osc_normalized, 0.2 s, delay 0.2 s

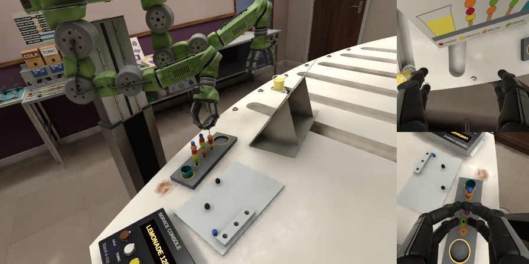R 418 -30 164, 11 -53 -84, -98 -20 -1, 0, tips 18 -8 143, 18 4 142, -18 15 145, -18 -14 145. L 447 442 242, 0 0 -100, -28 -96 0, 126, tips 18 74 147, 18 -74 147, -18 -74 147, -18 74 147. Base. Camera 881 -604 595, -55 65 -52, 80 58 -14

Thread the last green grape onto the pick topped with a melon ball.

[-0.010, 0.038, -0.005, 0.000, 0.000, 0.000, 0.89, 0.000, 0.015, 0.000, 0.000, -0.020, -0.004, 0.000, -0.028, -0.004, 0.000, 0.026, -0.004, 0.000, 0.000, 0.000, 0.000, 0.000, 0.000, -1.00, 0.000, 0.000, 0.000, 0.000, 0.000, 0.000, 0.000, 0.000, 0.000, 0.000, 0.000, 0.000, 0.000, 0.000, 0.000]
